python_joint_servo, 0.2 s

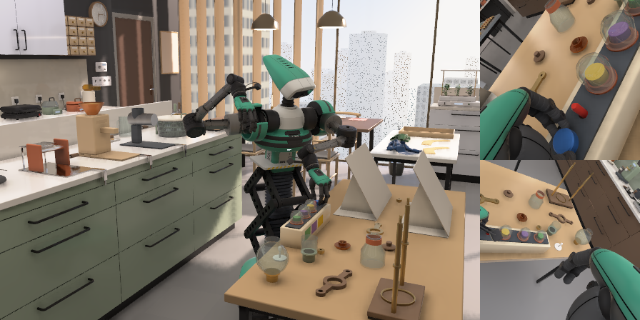R joints 135 96 -81 123 -85 98 -152, 364 -377 1177, -1 0 -100, 100 -1 -1, 64, tips 15 7 124, 24 86 126, 7 86 125, -10 41 66, -22 39 59. L joints 87 -5 -91 68 42 -81 84, 559 -140 874, 1 1 -100, -99 -11 -1, 25, tips 15 -26 124, 24 -65 125, 4 -65 125, -10 -43 56, -22 -42 51. Torso joints 235. Base. Camera 2150 -1235 1470, -89 41 -21, 42 91 0
right.servo_j([2.352, 1.671, -1.418, 2.144, -1.489, 1.709, -2.654])
right.gripper.move(0.064)
right.move_thumb(0.015, 0.007, 0.124)
right.move_index(0.024, 0.086, 0.126)
right.move_middle(0.007, 0.086, 0.125)
right.move_ring(-0.010, 0.041, 0.066)
right.move_little(-0.022, 0.039, 0.059)
left.servo_j([1.512, -0.087, -1.586, 1.193, 0.732, -1.420, 1.474])
left.gripper.move(0.025)
left.move_thumb(0.015, -0.026, 0.124)
left.move_index(0.024, -0.065, 0.125)
left.move_middle(0.004, -0.065, 0.125)
left.move_ring(-0.010, -0.043, 0.056)
left.move_little(-0.022, -0.042, 0.051)
torso.move(0.235)
base.move(0.000, 0.000, 0.000)

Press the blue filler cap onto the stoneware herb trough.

right.move_index(0.024, 0.087, 0.126)
right.move_little(-0.021, 0.039, 0.059)
left.servo_j([1.512, -0.087, -1.586, 1.192, 0.733, -1.421, 1.475])
left.move_thumb(0.015, -0.025, 0.124)
left.move_index(0.024, -0.066, 0.125)
left.move_middle(0.004, -0.067, 0.125)
left.move_little(-0.021, -0.041, 0.051)
